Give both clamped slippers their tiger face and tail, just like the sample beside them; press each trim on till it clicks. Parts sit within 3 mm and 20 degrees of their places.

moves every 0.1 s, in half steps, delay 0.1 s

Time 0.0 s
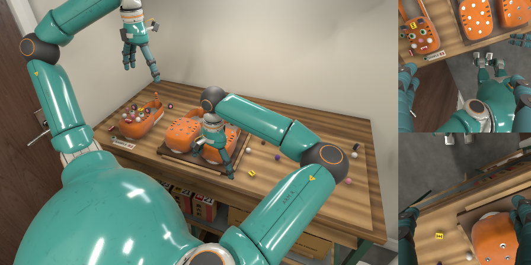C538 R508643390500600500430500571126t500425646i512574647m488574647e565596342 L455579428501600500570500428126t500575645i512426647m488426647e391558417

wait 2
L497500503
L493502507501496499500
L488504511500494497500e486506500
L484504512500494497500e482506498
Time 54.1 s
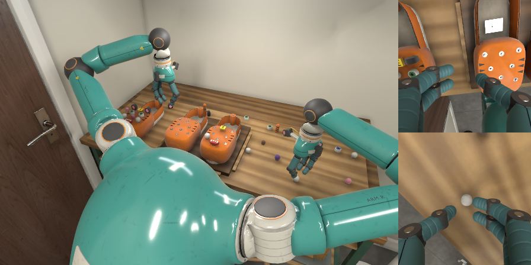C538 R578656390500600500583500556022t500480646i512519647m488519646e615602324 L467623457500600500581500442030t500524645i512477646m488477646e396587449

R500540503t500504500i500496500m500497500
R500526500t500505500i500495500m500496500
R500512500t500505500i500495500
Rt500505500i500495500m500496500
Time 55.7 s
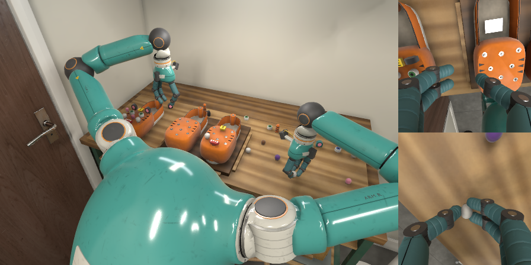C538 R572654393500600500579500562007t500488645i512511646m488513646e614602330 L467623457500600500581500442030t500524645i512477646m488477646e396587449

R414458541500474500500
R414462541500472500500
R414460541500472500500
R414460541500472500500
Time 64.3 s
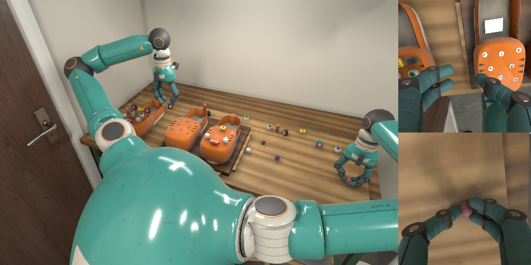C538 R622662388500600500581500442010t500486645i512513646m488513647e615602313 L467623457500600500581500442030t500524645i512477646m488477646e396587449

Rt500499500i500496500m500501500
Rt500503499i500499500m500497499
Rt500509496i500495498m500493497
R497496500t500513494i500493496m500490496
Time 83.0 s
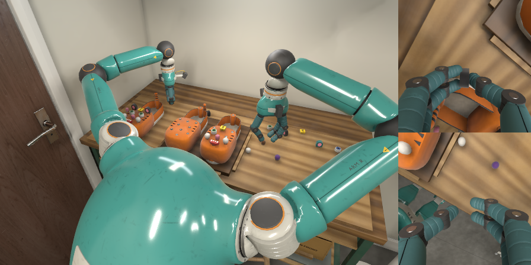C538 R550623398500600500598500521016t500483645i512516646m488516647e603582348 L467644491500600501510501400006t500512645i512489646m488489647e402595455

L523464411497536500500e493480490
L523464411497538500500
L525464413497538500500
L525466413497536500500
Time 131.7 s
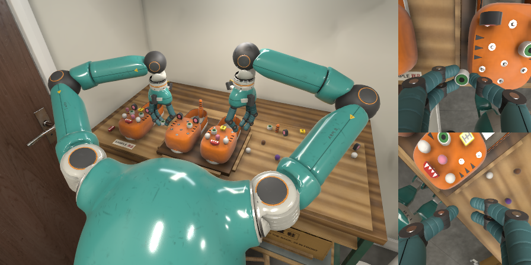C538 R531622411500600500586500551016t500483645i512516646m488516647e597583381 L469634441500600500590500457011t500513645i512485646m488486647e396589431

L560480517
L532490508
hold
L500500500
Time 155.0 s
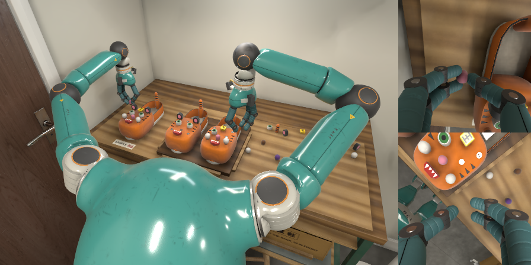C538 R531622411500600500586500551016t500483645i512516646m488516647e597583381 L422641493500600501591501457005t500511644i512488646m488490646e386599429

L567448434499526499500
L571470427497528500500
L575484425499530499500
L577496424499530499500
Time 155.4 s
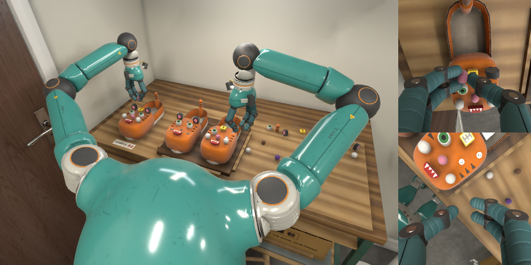C538 R531622411500600500586500551016t500483645i512516646m488516647e597583381 L437632478500600500580500440005t500511644i512488646m488490646e386595427

L577496424500530500500
L578496423500530500500
L578496423497532500500e531488512
L577496424497532500500
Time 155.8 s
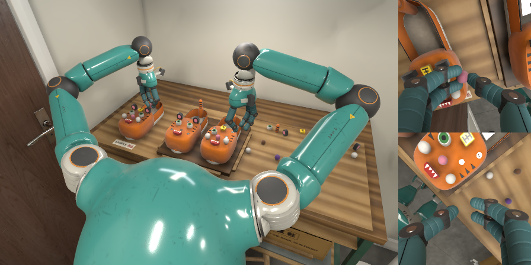C538 R531622411500600500586500551016t500483645i512516646m488516647e597583381 L454631461500600501564501423005t500511644i512488646m488490646e390594430

L575496422499530499500
L577498421499530499500
L575498425499530499500
L565496438499526499500
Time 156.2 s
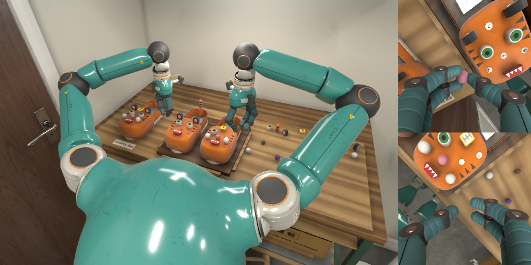C538 R531622411500600500586500551016t500483645i512516646m488516647e597583381 L471631444500600500544500410005t500511644i512488646m488490646e401592434

L548498452499518499500
L526498472499510499500
hold
L500500500
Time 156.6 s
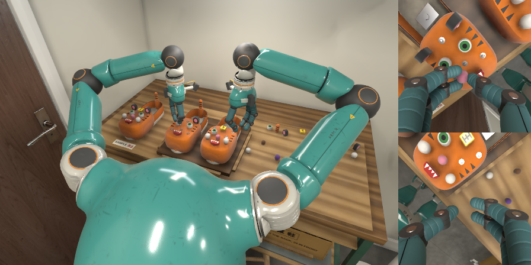C538 R531622411500600500586500551016t500483645i512516646m488516647e597583381 L480630436500600500533500406005t500511644i512488646m488490646e407592435

hold
L501502501t500485492i500513494m500512495
L504510502t500483491i500515493m500514494
L506520500t500482491
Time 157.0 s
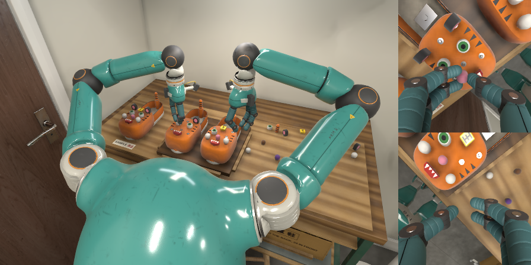C538 R531622411500600500586500551016t500483645i512516646m488516647e597583381 L480630436501600500533500406005t500511644i512488646m488490646e407592435

L503526500
L500528500
L500522500
L500516500
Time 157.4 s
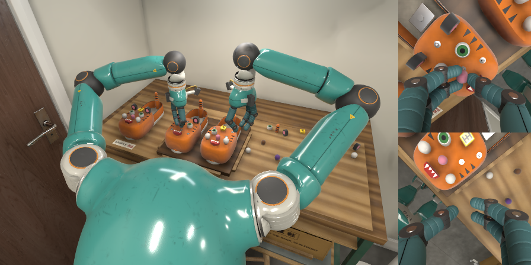C538 R531622411500600500586500551016t500483645i512516646m488516647e597583381 L480636436501600500533500406004t500511644i512488645m488490646e407595436

L500514500e500500500
L500516500
L500518500
L500524500
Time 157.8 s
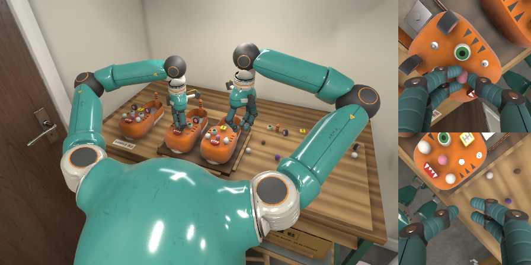C538 R531622411500600500586500551016t500483645i512516646m488516647e597583381 L481639436501600500533500406004t500511644i512489645m488491646e407596436

hold
Li500513495m500514494
L500506503
L500494503
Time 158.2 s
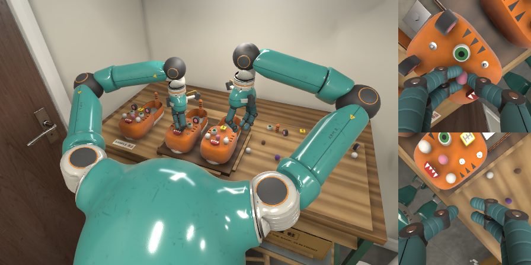C538 R531622411500600500586500551016t500483645i512516646m488516647e597583381 L481639436501600500533500406003t500510644i512489645m488491645e407596436

L500494503
hold
hold
hold
Lt500486493i500510496m500511495
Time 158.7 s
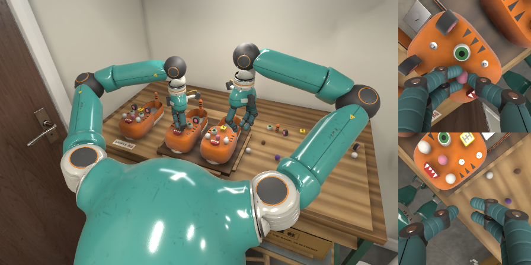C538 R531622411500600500586500551016t500483645i512516646m488516647e597583381 L481639436501600500533500406006t500512645i512488646m488490646e407596436

L500500500t500495498i500503499m500504499
Lt500501500i500499500m500499500
Lt500502500i500498500m500498500
Lt500502500i500498500m500497500
Li500498500
R503502503t500498500i500503500m500502499 L501498501t500501500
R524512516500504500500 L501488501
R545524532500506500500t500501500i500500501m500499500 L498474504501498501500
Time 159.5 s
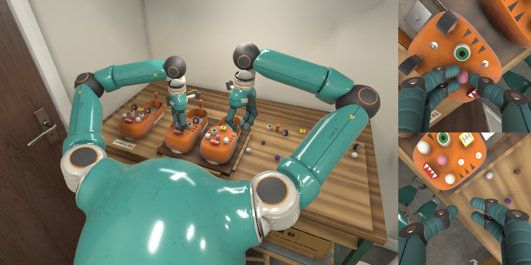C538 R533623413500600500586500550019t500481645i512517646m488517646e598584380 L480638436501600500533500406011t500514645i512485646m488487646e407595436

R565534545500510500500t500501500i500499500m500499500 L483466519501490501500
R577538554500512500500i500498500 L464464540500480500500t500501500m500498500
R581540558500512500500 L448470561500468500500t500502500m500497500
R581542558500510500500t500498500i500502500m500502500 L438478574500462500500t500502501i500499501
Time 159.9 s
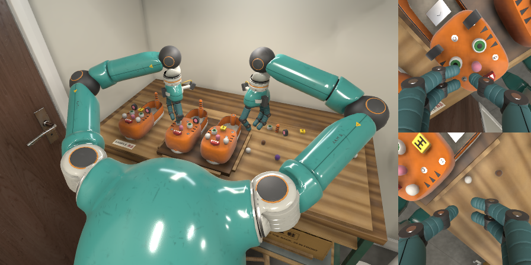C538 R548631424500600500590500543017t500482645i512517646m488516646e604591376 L474630444500600500547500412012t500515645i512485646m488486646e402593434

R584542558500512500500 L433484578500460500500t500502501e455484479
R582542560501512499500e510518493 L432484579499460501500e461474477
R581540558501512499500 L433480578501460501500e472482482
R581540558501512499500 L433482578501458501500e480490488
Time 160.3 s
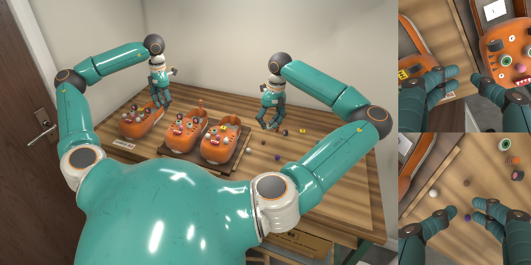C538 R566640437500600500594500535021t500480645i512519647m488518646e606596375 L459626461500600500571500430016t500517646i512484647m488484646e394589430

R581544558501510499500 L433484578501458501500
R579540557501510499500 L437482576501462501500
R568536548500510500500 L446486565501468501500
R550526538500508500500 L458490549500474500500
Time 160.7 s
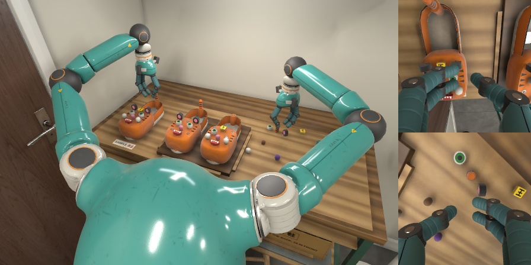C538 R583649449500600499596501527021t500480645i512519647m488518646e605600378 L445623477500600500588500453016t500517646i512484647m488484646e393589429

R528514520501504499500 L475494526
R508504506 L493498507501496501500
hold
hold
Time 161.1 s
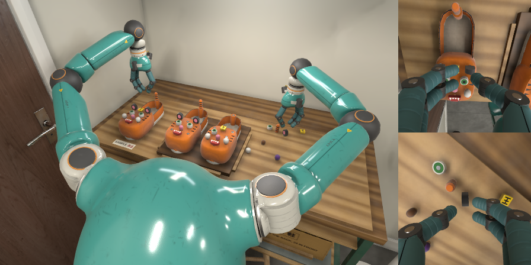C538 R586651452500600500597500526021t500480645i512519647m488518646e604602380 L442622480500600500591500459016t500517646i512484647m488484646e393588429

hold
hold
R500514500500502500500
R501530501500506500500
R501532501
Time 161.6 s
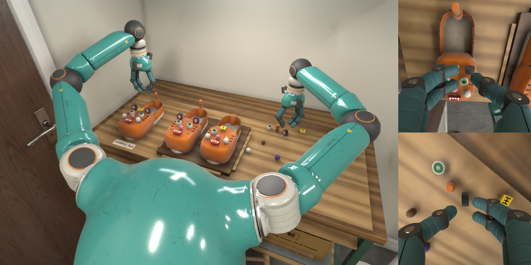C538 R586653452500600500597500525021t500480645i512519647m488518646e605603380 L442622480500600500591500459016t500517646i512484647m488484646e393588429

R500526500
R500524500
R500524500t500504500i500496500m500496500
R499520501t500505500i500495500
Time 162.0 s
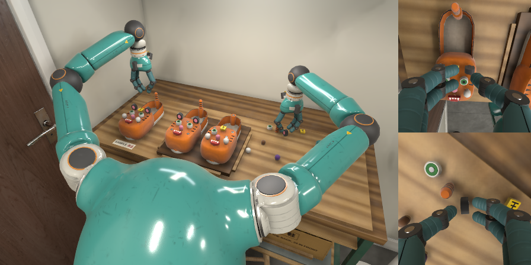C538 R587659452500600500597500523021t500480645i512519647m488518646e605605380 L442622480500600500591500459016t500517646i512484647m488484646e393588429

R500510500i500495500m500495500
R500504500t500505500i500495500m500495500
Rt500505500i500495500m500495500
Ri500495500m500495500
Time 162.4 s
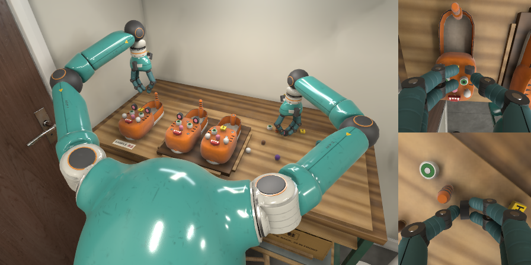C538 R586661452500600500597500523010t500486645i512513647m488513647e605606380 L442622480500600500591500459016t500517646i512484647m488484646e393588429

Rt500504499i500497499m500497499
Rt500512494i500491496m500491496
Rt500520489i500485493m500485493
R500496500t500522488i500483492m500483492
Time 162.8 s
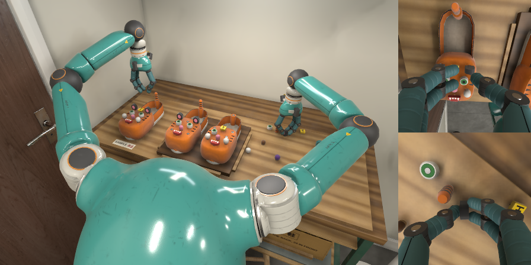C538 R586661452500600500597500523007t500488645i512512647m488512646e605606380 L442622480500600500591500459016t500517646i512484647m488484646e393588429

R496472498500498500500t500522489i500482492m500482492
R486446497501494501500
R458438493501484501500t500521489e493468501
R427444487500474500500
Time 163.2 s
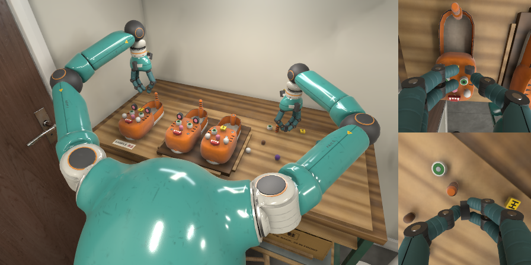C538 R582652452500600501596500529006t500489645i512512647m488512646e604602380 L442622480500600500591500459016t500517646i512484647m488484646e393588429

R408456485499468499500
R401468484499466499500
R399472484500464500500
R397472482499462501500
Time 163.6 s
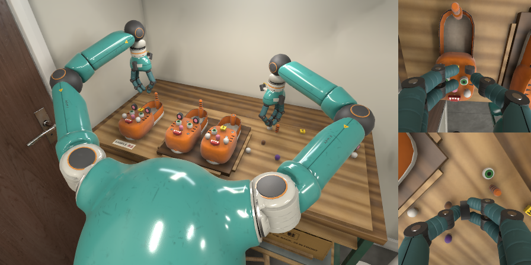C538 R561644448501600500585499552006t500489645i512512647m488512646e600598384 L442622480500600500591500459016t500517646i512484647m488484646e393588429

R397472482499462501500
R399474484500464500500e464480535
R399472484500464500500
R399472484499464501500
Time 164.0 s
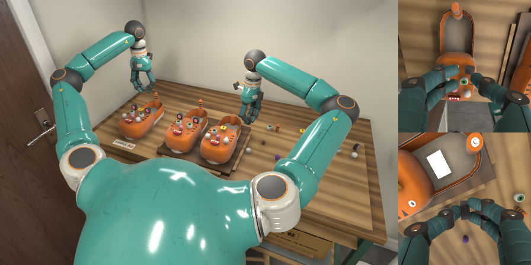C538 R539638443501600500567499574006t500489645i512512647m488512646e591595392 L442622480500600500591500459016t500517646i512484647m488484646e393588429

R399472484499464501500
R401472484500466500500
R417476485501470501500
R437482489500476503500
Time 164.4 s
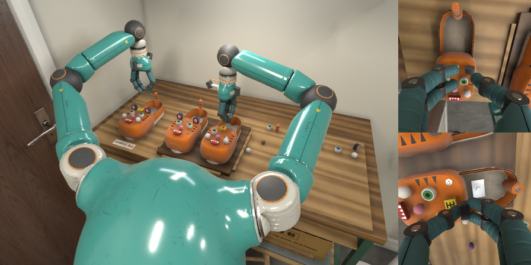C538 R518632439500600500546500589006t500489645i512512647m488512646e579592400 L442622480500600500591500459016t500517646i512484647m488484646e393588429

R465490495
R487498498500496500500
hold
hold
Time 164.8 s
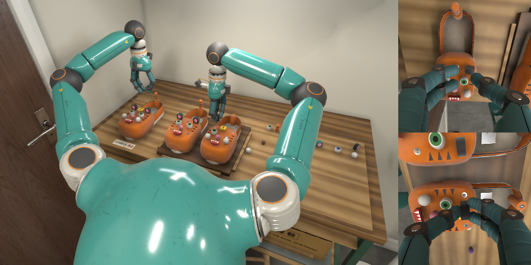C538 R513631439500600500541500591006t500489645i512512647m488512646e576591401 L442622480500600500591500459016t500517646i512484647m488484646e393588429

R494512503500502500500
R489522505500504500500
R491528505e498508504
R497526503e503506500
